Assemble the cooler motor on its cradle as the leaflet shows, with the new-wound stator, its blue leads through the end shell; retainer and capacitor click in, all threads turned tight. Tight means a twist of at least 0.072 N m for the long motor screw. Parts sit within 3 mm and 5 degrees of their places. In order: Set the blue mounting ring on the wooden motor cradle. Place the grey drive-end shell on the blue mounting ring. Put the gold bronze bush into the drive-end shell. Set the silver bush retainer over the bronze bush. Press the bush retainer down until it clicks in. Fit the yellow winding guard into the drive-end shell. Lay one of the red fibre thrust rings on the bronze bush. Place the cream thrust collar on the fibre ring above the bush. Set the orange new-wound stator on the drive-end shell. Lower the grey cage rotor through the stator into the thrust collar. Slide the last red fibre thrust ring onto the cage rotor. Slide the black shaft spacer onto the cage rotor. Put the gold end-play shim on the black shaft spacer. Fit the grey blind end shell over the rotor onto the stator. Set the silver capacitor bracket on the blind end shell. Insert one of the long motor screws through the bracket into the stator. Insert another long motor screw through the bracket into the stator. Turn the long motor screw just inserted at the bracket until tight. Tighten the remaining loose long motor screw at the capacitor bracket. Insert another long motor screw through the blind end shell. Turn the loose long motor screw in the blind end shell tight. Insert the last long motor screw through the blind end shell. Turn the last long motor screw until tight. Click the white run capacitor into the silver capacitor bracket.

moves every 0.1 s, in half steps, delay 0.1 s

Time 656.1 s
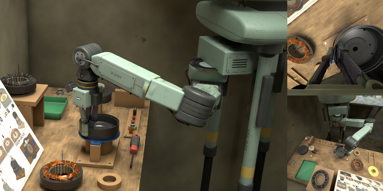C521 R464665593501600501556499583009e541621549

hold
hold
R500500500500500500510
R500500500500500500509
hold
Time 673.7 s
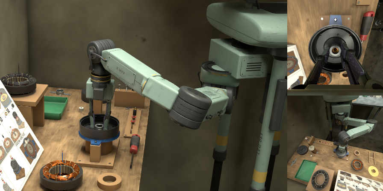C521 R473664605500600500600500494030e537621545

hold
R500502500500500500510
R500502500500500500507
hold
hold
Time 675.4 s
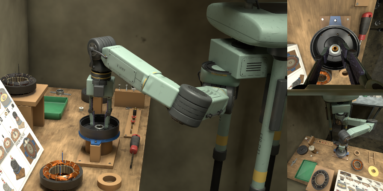C521 R473661606500600500600500494031e537619545

hold
hold
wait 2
R500502500
R500506500
R500510500
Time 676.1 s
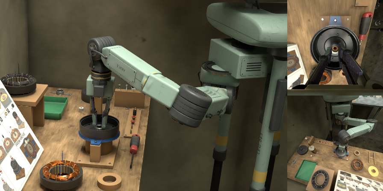C521 R473662606500600500600500494018e537620545

R500510500
R500506500
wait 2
R500514500
R500520500
R500526500
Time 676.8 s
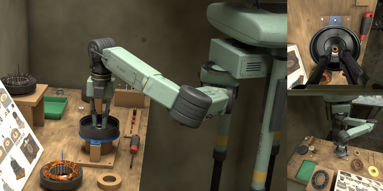C521 R473662606499600500600501494018e538620545

R500532500
R500532500
hold
hold
R500514500500500497536
R500494500
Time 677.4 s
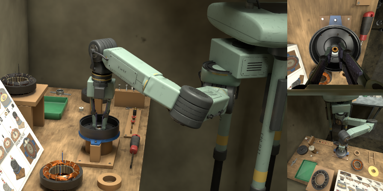C521 R473663606499600500600501494018e538621545

R499468499
R497448492
R492456471e520460505
R482478446e530466500
R474492422e528490493
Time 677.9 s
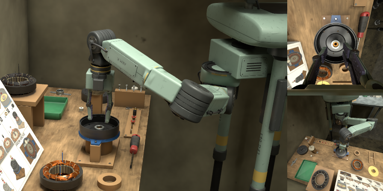C521 R472655603500600500600500494048e539615546

R469498404
R467502399
R466504398
R466506398
R466512398e507488501
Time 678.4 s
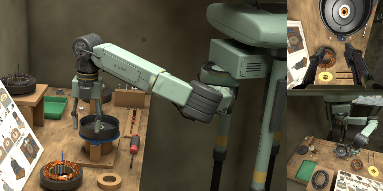C521 R464654578500600501600500494054e544616544

R467514397e504482504
R467512399
R466516401
R466518401
R466518398
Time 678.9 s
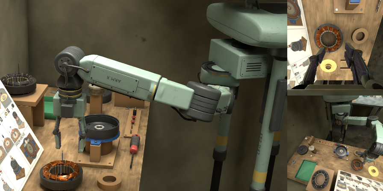C521 R455657551500600501600500494054e543616544

R466518401
R469530407
R471546411
R471564419
R474570433
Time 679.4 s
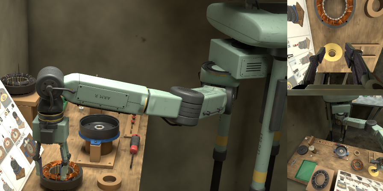C521 R447665524500600501600500494054e532622547

R482560451
R487546464
R491524483
hold
hold
